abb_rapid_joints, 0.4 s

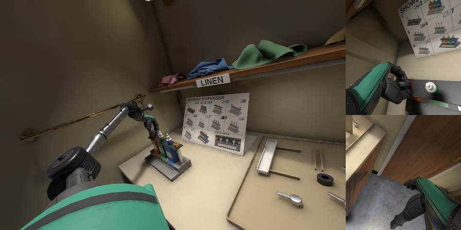R joints 37 54 -10 144 47 -102 46, 448 -217 93, 0 0 -100, 100 1 0, 96, tips 15 -12 123, 21 106 124, 4 106 125, -13 107 122, -28 104 102. L joints 106 113 -72 69 84 -70 2, 289 806 162, 0 -2 -100, -69 -73 2, 26, tips 16 -27 124, 24 -67 125, 6 -69 125, -10 -42 56, -22 -42 51. Torso joints 121. Base. Head 67 9. Camera 177 86 437, 32 91 -27, 88 -39 -27
T_ROB_R: MoveAbsJ [37.3,54.3,-9.7,143.8,47.3,-101.5,46.5], vmax, fine, tool0;
T_ROB_R: g_MoveTo 96.0;
T_ROB_R: Set_thumb [15.0,-12.0,123.1];
T_ROB_R: Set_index [21.1,105.6,124.2];
T_ROB_R: Set_middle [4.0,106.3,125.3];
T_ROB_R: Set_ring [-12.5,106.7,121.6];
T_ROB_R: Set_little [-28.1,104.4,102.2];
T_ROB_L: MoveAbsJ [105.7,113.4,-72.0,69.1,84.2,-69.7,1.8], vmax, fine, tool0;
T_ROB_L: g_MoveTo 26.3;
T_ROB_L: Set_thumb [15.7,-26.5,123.9];
T_ROB_L: Set_index [23.5,-66.8,124.7];
T_ROB_L: Set_middle [6.1,-68.7,125.0];
T_ROB_L: Set_ring [-10.1,-42.4,56.1];
T_ROB_L: Set_little [-21.9,-41.8,51.0];
Set_torso [120.9];
Set_base [0.0,0.0,0.0];
Set_head [67.0,9.5];

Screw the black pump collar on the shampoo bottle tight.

T_ROB_R: MoveAbsJ [37.2,54.3,-9.6,143.9,47.3,-101.5,46.4], vmax, fine, tool0;
T_ROB_L: MoveAbsJ [109.9,103.7,-67.8,46.0,99.2,-81.3,-45.0], vmax, fine, tool0;
T_ROB_L: g_MoveTo 12.8;
T_ROB_L: Set_thumb [15.6,-27.4,123.9];
T_ROB_L: Set_index [23.5,-67.8,124.7];
T_ROB_L: Set_middle [6.2,-69.6,124.9];
T_ROB_L: Set_ring [-10.5,-41.9,56.6];
T_ROB_L: Set_little [-21.3,-41.1,51.0];
Set_base [0.0,0.2,0.0];
Set_head [66.9,9.5];
